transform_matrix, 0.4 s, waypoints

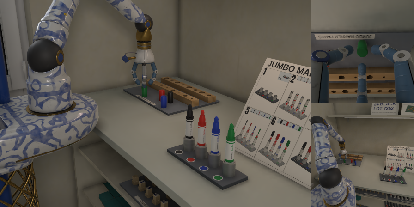R 515 141 71, -1 1 -100, 53 85 0, 40, tips 0 -27 146, 24 14 147, -25 14 146. Base. Camera -291 -1138 522, 53 78 -34, 83 -56 -1
matrix: -0.846 0.533 -0.008 0.515 0.533 0.846 0.011 0.141 0.013 0.005 -1.000 0.071; gripper: 0.040; thumb: 0.000 -0.027 0.146; index: 0.024 0.014 0.147; middle: -0.025 0.014 0.146
base: 0.000 0.000 0.000

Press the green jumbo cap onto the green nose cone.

matrix: -0.846 0.533 -0.007 0.515 0.533 0.846 0.011 0.140 0.012 0.005 -1.000 0.049; gripper: 0.027; thumb: 0.000 -0.022 0.147; index: 0.018 0.011 0.147; middle: -0.019 0.011 0.146
